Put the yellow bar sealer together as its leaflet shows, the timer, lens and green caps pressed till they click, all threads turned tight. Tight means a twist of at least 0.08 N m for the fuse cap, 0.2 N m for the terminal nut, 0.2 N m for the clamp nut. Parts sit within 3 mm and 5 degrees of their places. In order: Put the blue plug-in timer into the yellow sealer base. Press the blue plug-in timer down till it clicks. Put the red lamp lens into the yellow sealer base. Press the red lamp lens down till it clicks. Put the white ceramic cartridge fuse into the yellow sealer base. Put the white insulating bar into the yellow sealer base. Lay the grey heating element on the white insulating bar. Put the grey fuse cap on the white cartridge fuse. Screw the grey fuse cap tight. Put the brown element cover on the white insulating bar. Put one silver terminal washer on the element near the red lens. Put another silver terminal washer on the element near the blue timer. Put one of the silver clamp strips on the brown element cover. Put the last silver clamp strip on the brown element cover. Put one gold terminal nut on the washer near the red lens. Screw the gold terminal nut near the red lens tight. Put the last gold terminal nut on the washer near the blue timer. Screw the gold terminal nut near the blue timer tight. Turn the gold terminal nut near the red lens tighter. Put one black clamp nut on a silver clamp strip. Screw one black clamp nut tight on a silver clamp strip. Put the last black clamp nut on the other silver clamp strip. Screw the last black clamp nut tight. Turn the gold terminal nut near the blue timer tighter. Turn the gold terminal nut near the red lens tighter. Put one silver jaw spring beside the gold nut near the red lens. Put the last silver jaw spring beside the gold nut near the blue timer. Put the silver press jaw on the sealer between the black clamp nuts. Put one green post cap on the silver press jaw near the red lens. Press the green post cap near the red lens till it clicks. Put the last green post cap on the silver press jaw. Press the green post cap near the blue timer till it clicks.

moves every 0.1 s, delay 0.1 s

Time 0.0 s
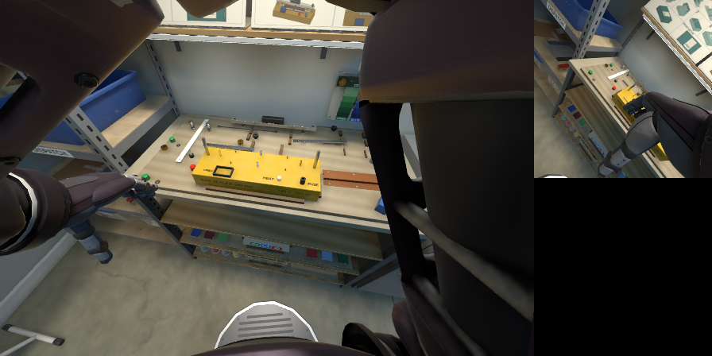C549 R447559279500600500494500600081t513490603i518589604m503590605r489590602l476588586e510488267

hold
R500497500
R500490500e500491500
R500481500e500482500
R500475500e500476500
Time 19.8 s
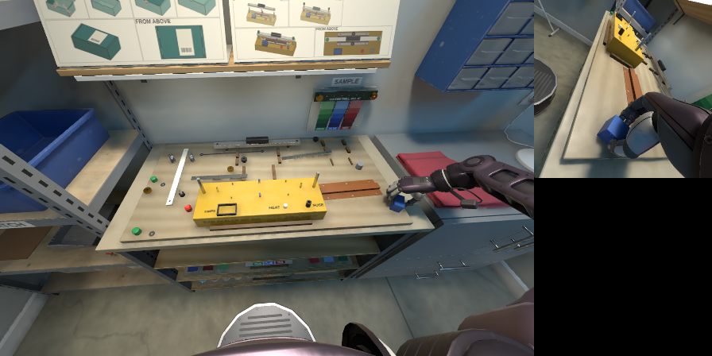C549 R610623328500600500409500542027t513518604i518557605m503557605r489556603l476555592e611556263

R499498499r500498499
R499496499
R499493499m500498500
R499490499t499508499r500499500
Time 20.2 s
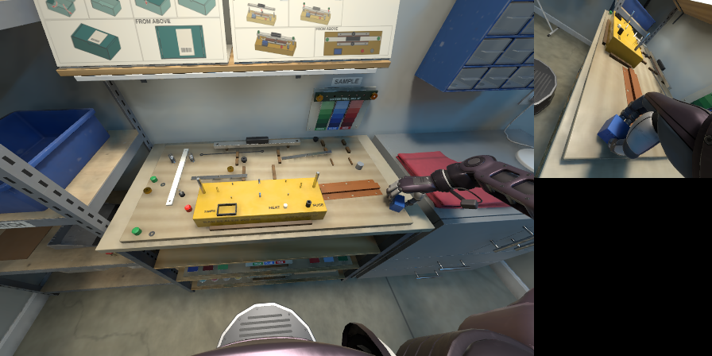C549 R610623328500600500409500542027t513518604i518557605m503557605r489556602l477553592e611555263

R499486499
R498482500
R498480500
R498479500
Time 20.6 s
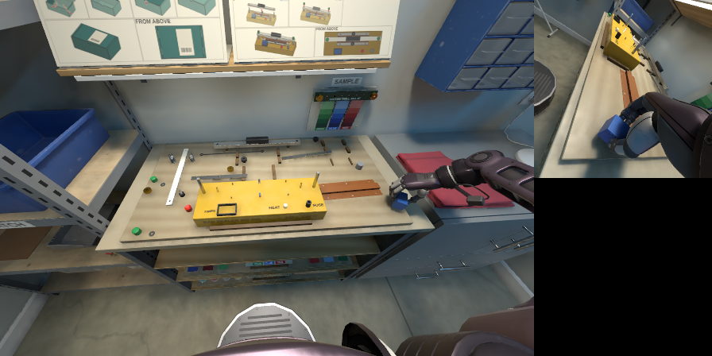C549 R610617328500600500409500542027t513518604i518557605m503557605r489556603l477553592e612554261

R499483499
R499491499
hold
hold
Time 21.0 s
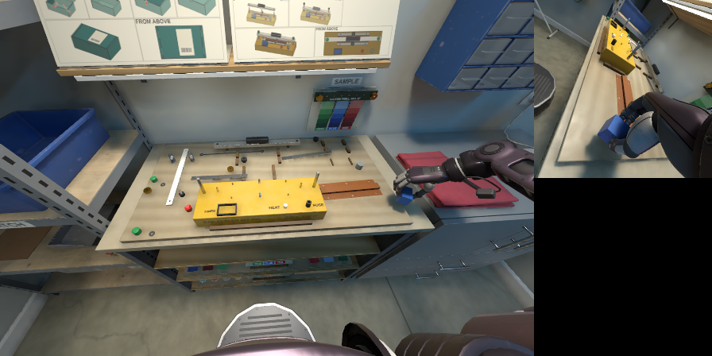C549 R610612328500600500409500542027t513518604i518557605m503557605r489556603l477553592e613553260

hold
B500501500
B498508500
B495520500
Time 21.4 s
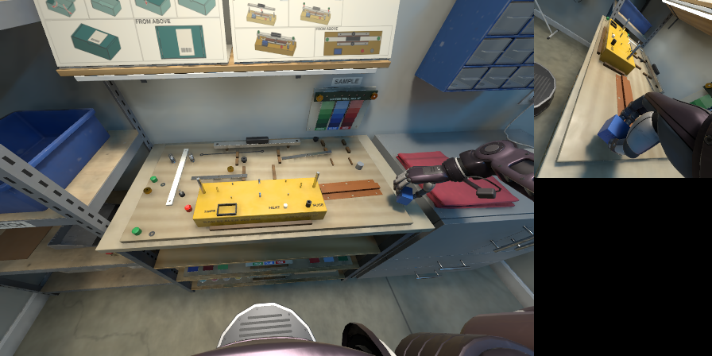C549 R610612328500600500409500542027t513518604i518557605m503557605r489556603l477553592e612553260

B491535500
R494496498501500499500 B489546500
R496497498 B486556500
B485560499
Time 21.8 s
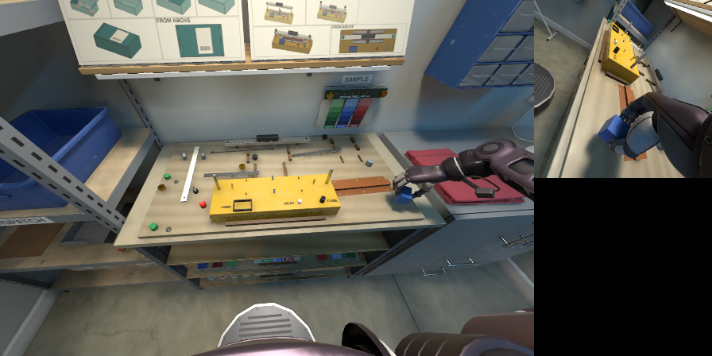C549 R609612328500600500409500542027t513518604i518557605m503557605r489556603l477553592e613553260

B485562499
Rr501497499 B486558500
B488550500
B490539500
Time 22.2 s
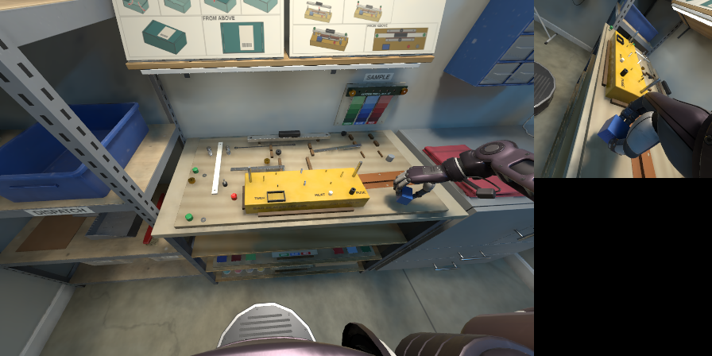C549 R610612328501600500409500542027t513518604i518557605m503557605r490556603l477553592e614553260

B494526500
B497512500
hold
hold
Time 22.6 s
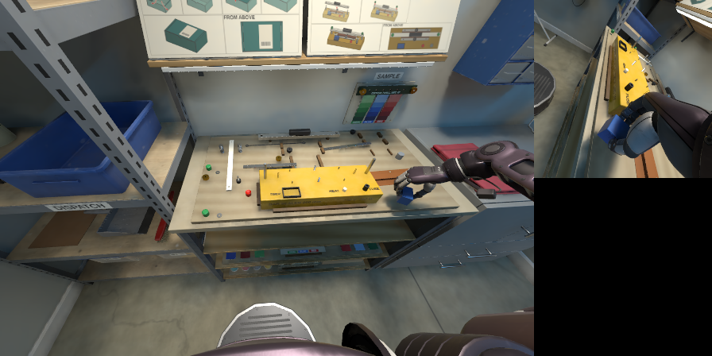C549 R610612328500600500409500542027t513518604i518557605m503557605r490556602l477553592e614553260

hold
R497498499
hold
hold
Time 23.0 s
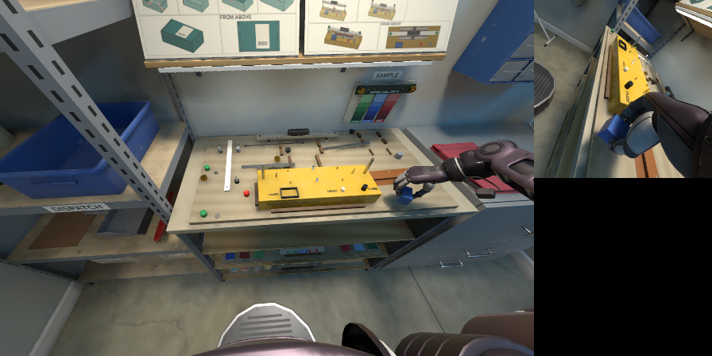C549 R610612328500600500409500542027t513518604i518557605m503557605r490556602l477553592e613553260

hold
R489494500500503500500
R477487500500507500500
R462480500500512500500
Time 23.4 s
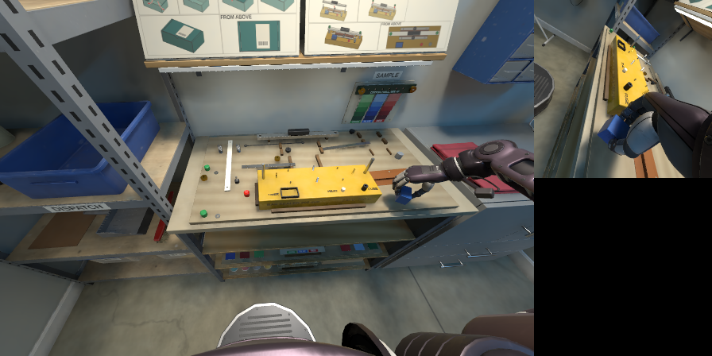C549 R606610328500600500411500546027t513518604i518557605m503557605r490556602l477553592e613552257

R452478500500515500500
R444480501500518500500
R441484501500519500500
R440490501500520501500
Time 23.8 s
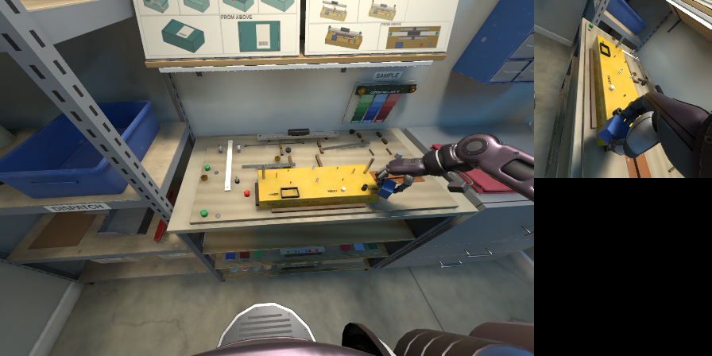C549 R586603329501600500424501565027t513518604i518557605m503557605r490556602l477553592e615551251

R438495501500520501500
R437499501500520501500
R437499501500520501500
R438499502500520501500
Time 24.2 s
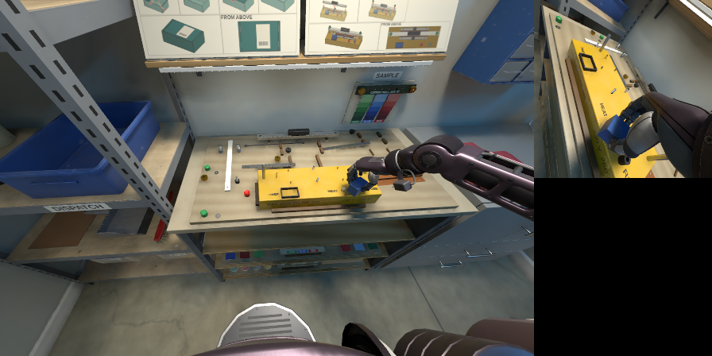C549 R562602330501600500443501583027t513518604i518557605m503557605r490556602l477553592e614551257

R439499502500520501500e482492542
R439500502500521501500e475490550
R439499502500521500500e468491555
R439499501500520500500e460495557
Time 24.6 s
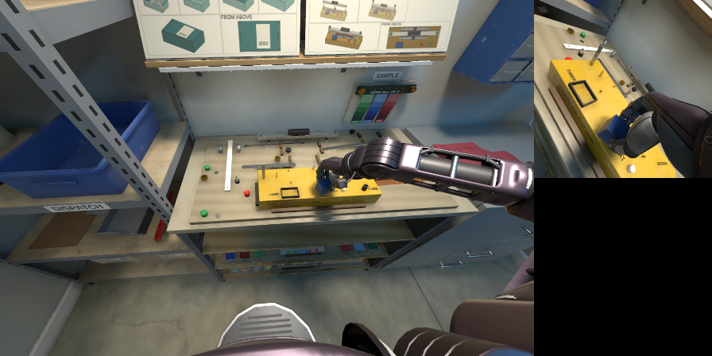C549 R539602331501600499468501595027t513518604i518557605m503557605r490556602l477553592e605548276

R441499501501519501500e452496555
R452500501501516501500e457493543
R464499500500512501500e463489531
R480499500500507500500e478488517
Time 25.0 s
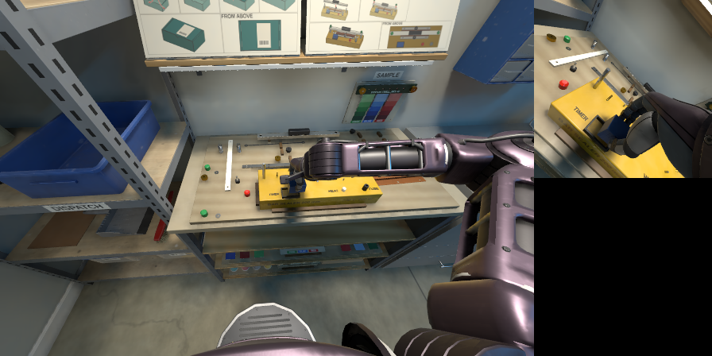C549 R520602332500600500489500599027t513518604i518557605m503557605r490556602l477553592e588545295

R492500499500503500500e491490506
Re497492501
hold
Re498494500
